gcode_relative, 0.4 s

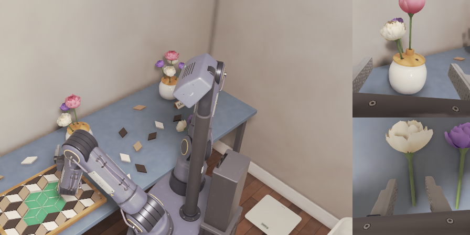R 217 -503 65, 32 -4 -95, -13 -99 0, 40. L 540 55 195, 61 -79 0, -79 -61 0, 110. Base. Camera -371 874 1322, 35 -70 -63, -87 -49 6

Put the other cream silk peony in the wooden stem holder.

T1 G91 G1 X18.3 Y-1.3 Z-24.7 A0.0 B0.0 C0.0 S22.2
